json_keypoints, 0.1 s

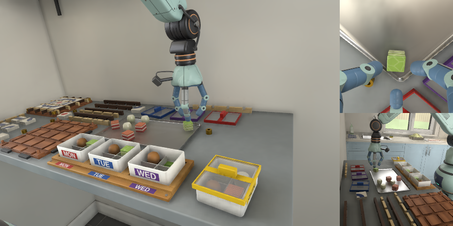R 538 27 917, -1 0 -100, 88 48 -1, 41, tips 0 -29 147, 25 15 147, -24 14 147. Base. Camera 63 -368 1146, 66 67 -34, 68 -73 -11
{"arm": {"points": [539.1, 27.4, 1036.7, 511.6, 12.6, 916.9, 565.3, 42.0, 916.6], "thumb": [0.0, -28.6, 146.8], "index": [25.1, 14.6, 146.6], "middle": [-24.4, 14.1, 146.6]}, "base": [0.0, 0.0, 0.000]}

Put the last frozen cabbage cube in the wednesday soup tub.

{"arm": {"points": [539.1, 26.4, 1034.1, 510.4, 13.8, 914.3, 566.3, 39.1, 913.9], "thumb": [0.0, -28.9, 146.8], "index": [24.8, 13.9, 146.8], "middle": [-24.7, 14.2, 146.7]}, "base": [-0.1, 0.0, 0.000]}
